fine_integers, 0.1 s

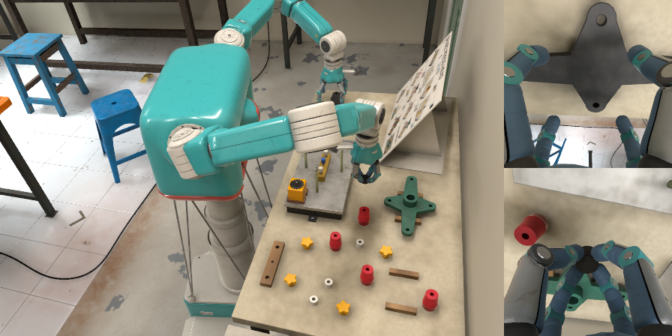R 464 -108 103, 0 0 -100, 72 70 0, 15, tips 0 -15 123, 13 0 123, 0 14 123, -15 0 123. L 384 381 56, -2 0 -100, 60 -80 -1, 95, tips 0 54 123, 54 0 123, 0 -54 123, -54 0 123. Base. Camera 361 -1049 983, -17 74 -66, 99 11 -13
46411,-10797,10298,12178,28922,-52,1541,0,-1460,12262,1348,0,12294,0,1422,12305,-1539,0,12272,38391,38095,5611,-29727,-9992,224,9477,0,5446,12328,5373,0,12338,0,-5371,12339,-5373,0,12337,0,0,0

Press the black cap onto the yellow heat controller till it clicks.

42434,-11191,14783,10130,29700,-76,51,0,42,11431,-842,0,10897,0,-769,10919,661,0,10951,38355,38073,5600,-29724,-9992,218,9522,0,5461,12326,5408,0,12335,0,-5405,12336,-5407,0,12335,5,0,0
